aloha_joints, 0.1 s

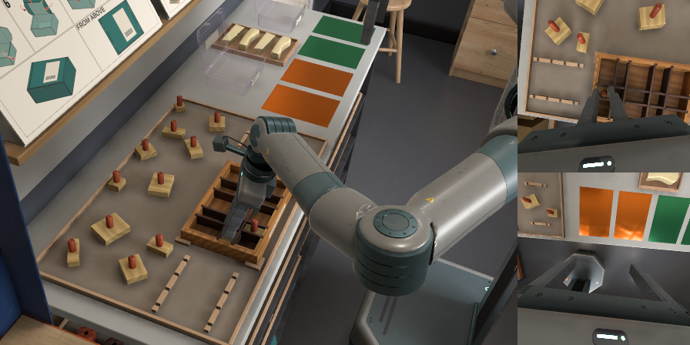R joints 106 45 -84 122 -72 98 -101, 482 -201 261, 0 0 -100, 0 -100 0, 128. L joints 88 70 -97 114 72 -76 67, 573 446 67, 24 9 -97, 34 -94 0, 23. Torso joints 639. Base. Camera 251 1202 953, 25 -70 -66, -91 -40 8
[1.540, 1.226, -1.689, 1.994, 1.254, -1.330, 1.162, 0.18, 1.843, 0.791, -1.474, 2.130, -1.253, 1.712, -1.770, 1.00, 0.639, 0.000, 0.000, 0.000]

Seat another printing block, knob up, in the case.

[1.590, 1.217, -1.673, 1.946, 1.324, -1.376, 1.104, 0.18, 1.840, 0.791, -1.475, 2.131, -1.256, 1.710, -1.770, 1.00, 0.640, 0.000, 0.000, 0.000]
